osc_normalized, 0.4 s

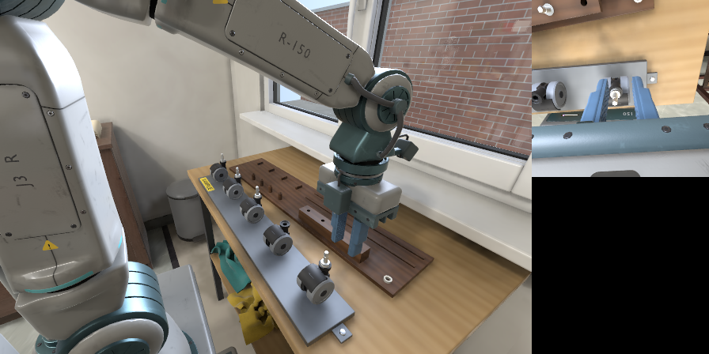R 403 -46 125, 0 0 -100, 6 -100 0, 27. Camera 161 -264 407, 37 80 -47, 90 -43 -3

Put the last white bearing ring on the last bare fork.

[0.455, -0.136, -0.281, 0.000, 0.000, 0.000, 0.51]
